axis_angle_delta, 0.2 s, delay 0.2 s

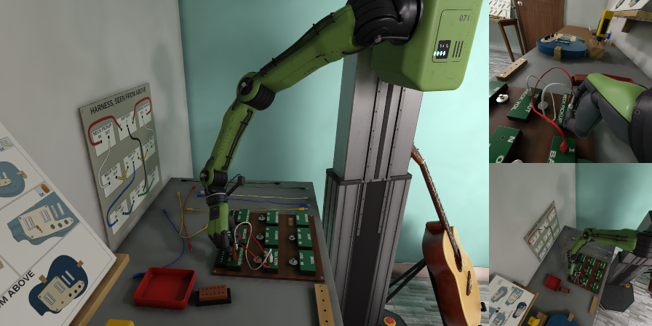R 66 -497 841, 19 38 -90, 91 -42 1, 0, tips 18 35 107, 19 54 109, 6 45 63, -10 43 56. Base. Camera 795 -584 1412, -91 15 -38, 17 99 -2

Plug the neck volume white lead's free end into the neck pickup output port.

position: 0.0 0.1 -0.4; rotation: 0.02 0.01 -1.00 1.2; thumb: 0.2 1.8 -1.1; index: 0.4 -1.7 -1.2; middle: 0.0 0.0 0.0; ring: 0.0 0.0 0.0
base: 0.0 0.0 0.0
